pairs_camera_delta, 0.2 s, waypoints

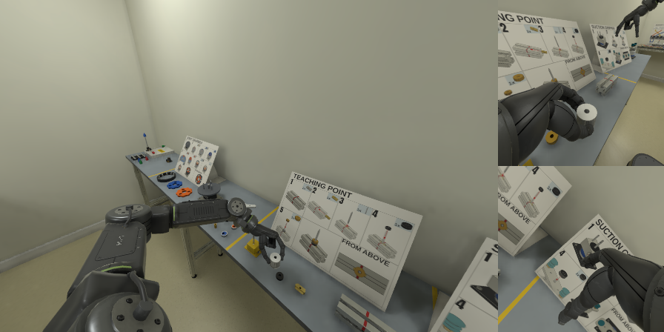R 478 294 257, 0 91 41, 68 -30 67, 81, tips 13 -11 103, 20 89 104, 5 90 105, -8 33 56, -18 33 50. L 82 297 535, 21 94 -28, -96 15 -23, 27, tips 13 -20 104, 20 -60 105, 6 -59 105, -9 -35 47, -18 -35 43. Base. Head 43 24. Camera 591, 0 -91 -41

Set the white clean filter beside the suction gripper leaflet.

R: position x=+0 y=+0 z=+0 thumb thumb_x=+0 thumb_y=+0 thumb_z=+0 index index_x=+0 index_y=+0 index_z=+0 ring ring_x=-1 ring_y=+0 ring_z=+0 little little_x=+0 little_y=+0 little_z=+1 | L: position x=-3 y=-2 z=+0 rotation rx=-3.6 ry=-2.3 rz=+0.4 grip=-15 thumb thumb_x=+1 thumb_y=-15 thumb_z=-4 index index_x=-1 index_y=+9 index_z=-2 middle middle_x=+0 middle_y=+7 middle_z=-2 ring ring_x=+0 ring_y=+0 ring_z=+0 little little_x=+0 little_y=+0 little_z=+0 | base forward=+0 left=+0 turn_left=+0.0
